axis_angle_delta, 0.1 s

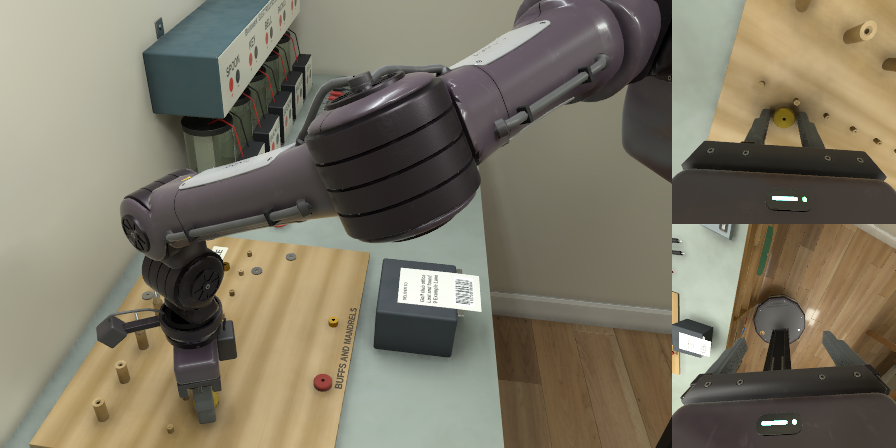R 300 -68 323, 0 0 -100, 0 -100 0, 110. L 135 634 21, 0 0 -100, 100 -8 0, 41. Base. Camera -377 631 635, 78 -25 -58, -30 -95 1

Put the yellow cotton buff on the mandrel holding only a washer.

right position: 0.0 0.0 0.0; rotation: 0.51 -0.86 0.07 0.1
left position: 0.0 0.0 -0.1; rotation: -0.71 0.70 0.00 0.1; gripper: 0.1
base: 0.0 0.0 0.0
